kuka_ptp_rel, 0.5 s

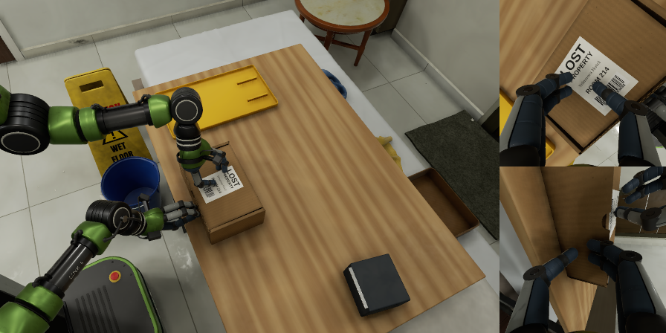R joints -40 -10 88 -22 -59 52, 488 -41 877, 92 -6 -38, 37 -2 93, 13, tips 0 -16 145, 12 15 146, -12 15 146. L joints -15 18 76 31 -99 41, 589 12 931, 39 -18 -90, -82 -51 -25, 29, tips 0 23 146, 12 -23 147, -12 -23 147. Torso joints 768. Base. Camera 401 -456 1775, 28 45 -85, 88 -48 4

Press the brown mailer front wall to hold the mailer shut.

R: PTP_REL {A1 -0.25, A2 -0.21, A3 0.14, A4 -0.09, A5 -0.03, A6 0.30}
R: GRIP(35.8)
R: SET_thumb({thumb_x 0.0, thumb_y -13.1, thumb_z 0.0})
R: SET_index({index_x 0.0, index_y 15.2, index_z -0.2})
R: SET_middle({middle_x 0.0, middle_y 15.4, middle_z -0.6})
L: PTP_REL {A1 0.15, A2 0.04, A3 3.13, A4 1.40, A5 -1.23, A6 3.94}
L: GRIP(42.0)
L: SET_thumb({thumb_x 0.0, thumb_y 0.6, thumb_z -0.9})
